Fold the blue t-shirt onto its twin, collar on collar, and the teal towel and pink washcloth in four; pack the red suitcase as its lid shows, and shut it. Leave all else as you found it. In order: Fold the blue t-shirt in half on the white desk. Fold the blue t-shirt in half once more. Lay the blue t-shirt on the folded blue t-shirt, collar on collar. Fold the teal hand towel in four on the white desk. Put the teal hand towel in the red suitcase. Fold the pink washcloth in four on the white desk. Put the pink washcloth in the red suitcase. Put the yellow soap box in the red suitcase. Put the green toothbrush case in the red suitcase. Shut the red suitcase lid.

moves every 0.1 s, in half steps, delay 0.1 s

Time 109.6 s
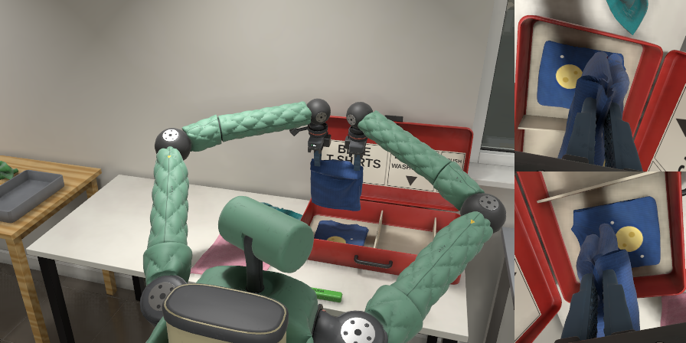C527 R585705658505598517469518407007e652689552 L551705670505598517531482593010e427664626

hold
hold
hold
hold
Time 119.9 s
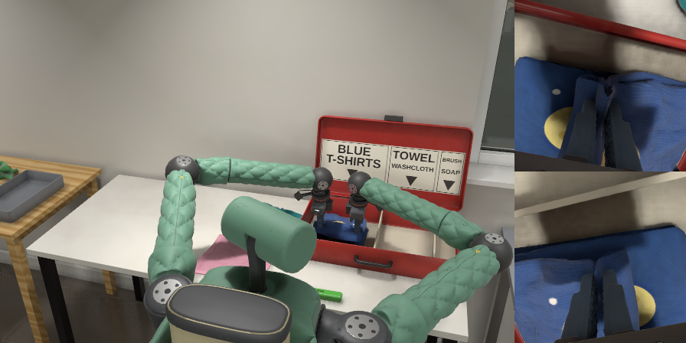C527 R588772656504599512469512406007e662721548 L554772668504599512531488594010e429695637

R489522472 L489518472496500502500e504512505
R490522470497500500500 L490522470
R491516476497500500500 L491516476497498500500
R492510481497500500500 L492512481
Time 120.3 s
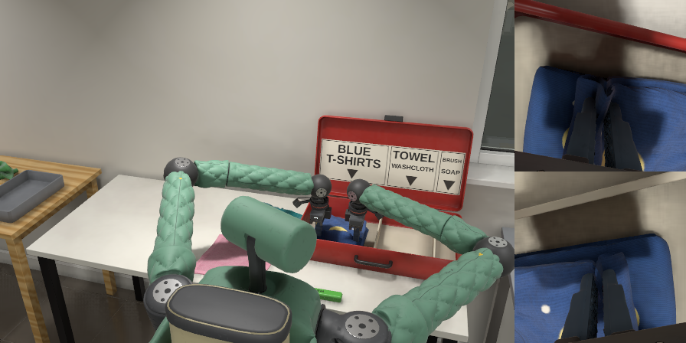C527 R586777651503599510469510406007e663723546 L552777662503599510532490594010e427696637

R494506491497500500500 L493506490497500500500
R496500495
hold
L498498499
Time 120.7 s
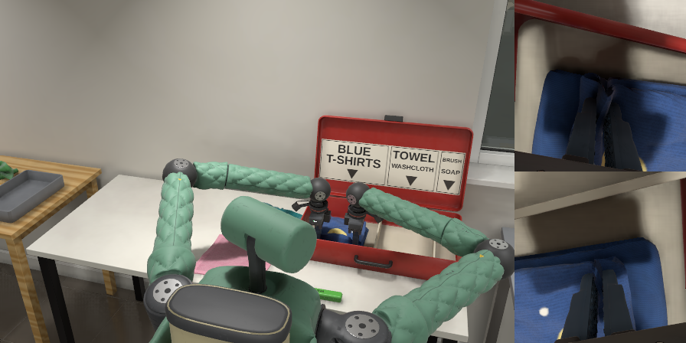C527 R585778649503600508469509405007e663724546 L551778660503600509532491594010e427697637

hold
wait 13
R496496495500500500511 L496498495500500500510
R496496492500500500519 L494496491500500500517
R496496489 L496496489
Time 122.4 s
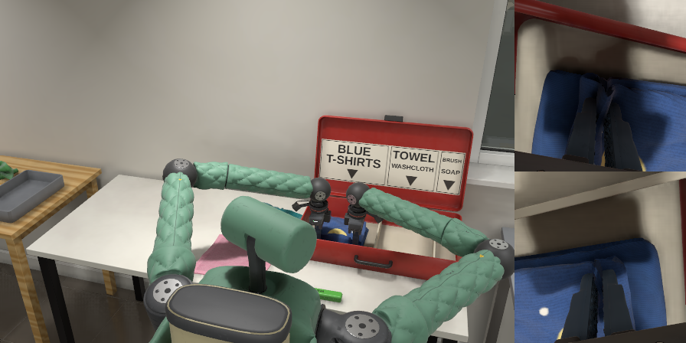C527 R585778649502600509469509406007e664724546 L551778660503600509532491594019e427697637

R496496489500500500522 L496496489500500500507
R494496491 L496496489
R496496492500500500508 L494496491500500500508
R494496491 L494496491
